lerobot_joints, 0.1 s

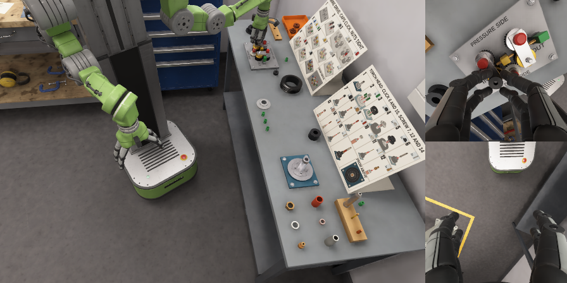R joints -6 -39 96 55 120 149 35, 430 -160 974, 0 0 -100, 0 100 0, 126, tips 18 -74 147, 18 74 147, -18 74 147, -18 -74 147. L joints 91 1 56 44 45 -126 72, 70 670 875, 0 0 -100, 47 -88 0, 12, tips 18 14 147, 18 -14 147, -18 -14 147, -18 14 147. Torso joints 746. Base. Camera 950 -231 1761, -45 32 -83, 56 83 2
{"right_j1.pos": -5.8, "right_j2.pos": -38.5, "right_j3.pos": 96.1, "right_j4.pos": 55.3, "right_j5.pos": 119.5, "right_j6.pos": 148.7, "right_j7.pos": 35.1, "right_grip.pos": 100, "right_thumb_x.pos": 18.4, "right_thumb_y.pos": -73.8, "right_thumb_z.pos": 146.7, "right_index_x.pos": 18.4, "right_index_y.pos": 73.7, "right_index_z.pos": 146.7, "right_middle_x.pos": -18.4, "right_middle_y.pos": 73.7, "right_middle_z.pos": 146.7, "right_ring_x.pos": -18.4, "right_ring_y.pos": -73.7, "right_ring_z.pos": 146.7, "left_j1.pos": 91.2, "left_j2.pos": 1.3, "left_j3.pos": 56.0, "left_j4.pos": 44.0, "left_j5.pos": 44.6, "left_j6.pos": -126.4, "left_j7.pos": 71.8, "left_grip.pos": 9, "left_thumb_x.pos": 18.2, "left_thumb_y.pos": 13.9, "left_thumb_z.pos": 146.9, "left_index_x.pos": 18.4, "left_index_y.pos": -14.0, "left_index_z.pos": 146.9, "left_middle_x.pos": -18.4, "left_middle_y.pos": -13.8, "left_middle_z.pos": 146.8, "left_ring_x.pos": -18.4, "left_ring_y.pos": 14.5, "left_ring_z.pos": 147.1, "t1.pos": 745.5, "forward.pos": 0.0, "left.pos": 0.0, "turn_left.pos": 0.0}

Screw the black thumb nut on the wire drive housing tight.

{"right_j1.pos": -5.8, "right_j2.pos": -38.5, "right_j3.pos": 96.1, "right_j4.pos": 55.3, "right_j5.pos": 119.5, "right_j6.pos": 148.7, "right_j7.pos": 35.1, "right_grip.pos": 100, "right_thumb_x.pos": 18.4, "right_thumb_y.pos": -73.8, "right_thumb_z.pos": 146.7, "right_index_x.pos": 18.4, "right_index_y.pos": 73.6, "right_index_z.pos": 146.7, "right_middle_x.pos": -18.4, "right_middle_y.pos": 73.6, "right_middle_z.pos": 146.7, "right_ring_x.pos": -18.4, "right_ring_y.pos": -73.6, "right_ring_z.pos": 146.7, "left_j1.pos": 91.2, "left_j2.pos": 0.1, "left_j3.pos": 60.3, "left_j4.pos": 38.9, "left_j5.pos": 42.7, "left_j6.pos": -123.4, "left_j7.pos": 99.5, "left_grip.pos": 9, "left_thumb_x.pos": 18.4, "left_thumb_y.pos": 14.6, "left_thumb_z.pos": 147.5, "left_index_x.pos": 18.4, "left_index_y.pos": -13.8, "left_index_z.pos": 146.9, "left_middle_x.pos": -18.4, "left_middle_y.pos": -13.7, "left_middle_z.pos": 146.9, "left_ring_x.pos": -18.4, "left_ring_y.pos": 14.4, "left_ring_z.pos": 147.1, "t1.pos": 745.4, "forward.pos": -0.1, "left.pos": -0.1, "turn_left.pos": 0.0}
